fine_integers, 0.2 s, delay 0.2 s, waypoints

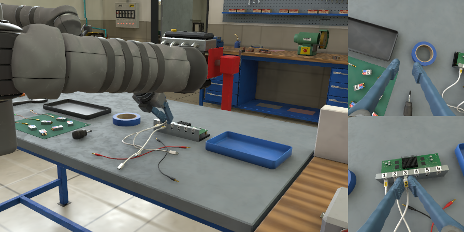R 682 71 934, 71 17 -69, 23 -97 0, 9. L 571 358 1047, 50 20 -84, 36 -93 -2, 30. Camera -105 -777 1282, 67 69 -28, 72 -69 2
68182,7065,93435,-27869,-3251,-12006,882,57120,35826,104732,-28617,-5200,-8282,3041

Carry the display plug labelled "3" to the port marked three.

68711,7301,90530,-27945,-2922,-12141,31,57061,35810,104731,-28628,-5191,-8289,3041
